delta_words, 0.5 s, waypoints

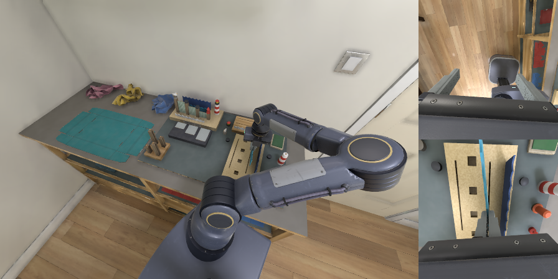R 209 618 441, 2 100 5, 97 -1 -24, 2. L -587 250 -45, 0 100 0, 54 0 84, 110. Base. Head -57 51. Camera 747, 0 78 62, 100 0 0

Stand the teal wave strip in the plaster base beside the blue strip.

R left 6 down 37 near 17 cw 7 close 2 L right 0 tipaway 0 B500500500
